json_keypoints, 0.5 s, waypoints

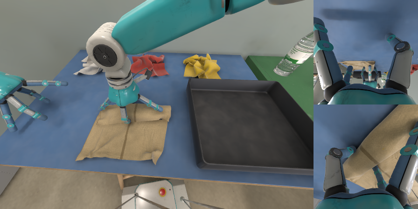R 389 43 16, -2 0 -100, -98 19 2, 56, tips 0 -38 123, 102 0 103, 0 31 126, -95 0 110. L 423 302 45, -10 -45 -89, 83 46 -32, 110, tips 0 62 123, 96 0 109, 0 -61 123, -96 0 108. Base. Head -9 52. Camera 151 -11 343, 61 -9 -79, -15 -99 0
{"right": {"points": [391.4, 42.8, 136.4, 426.2, 35.9, 15.8, 352.1, 50.4, 17.2], "thumb": [0.0, -37.7, 123.1], "index": [101.9, 0.0, 102.7], "middle": [0.0, 31.2, 126.2], "ring": [-95.2, 0.0, 109.5]}, "left": {"points": [434.3, 356.4, 151.4, 476.3, 331.9, 23.9, 368.8, 272.5, 66.0], "thumb": [0.0, 61.9, 123.2], "index": [95.7, 0.0, 108.9], "middle": [0.0, -61.3, 123.5], "ring": [-96.4, 0.0, 108.3]}, "base": [0.0, 0.0, 0.000], "head": [-0.150, 0.902]}

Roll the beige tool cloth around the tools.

{"right": {"points": [391.4, 42.8, 136.2, 419.0, 37.3, 15.6, 359.7, 48.9, 16.7], "thumb": [0.0, -36.2, 122.8], "index": [102.4, 0.0, 102.4], "middle": [0.0, 23.9, 125.5], "ring": [-97.2, 0.0, 107.3]}, "left": {"points": [434.0, 356.3, 151.4, 476.5, 332.0, 23.9, 368.5, 272.4, 65.9], "thumb": [0.0, 62.1, 123.2], "index": [96.0, 0.0, 108.7], "middle": [0.0, -61.7, 123.4], "ring": [-96.5, 0.0, 108.2]}, "base": [0.1, 0.0, 0.000]}
